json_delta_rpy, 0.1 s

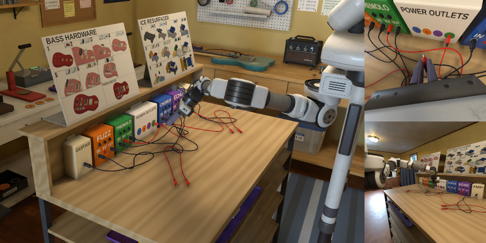R 838 81 943, 55 28 -79, 45 -89 0, 10. Base. Camera 59 1397 1600, 44 -81 -39, -87 -49 3

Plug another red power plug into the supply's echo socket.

{"arm": {"position": {"x": 7.0, "y": -0.3, "z": -1.8}, "rotation": {"roll": 0.0, "pitch": 0.0, "yaw": -7.2}, "grip": 0.00}}
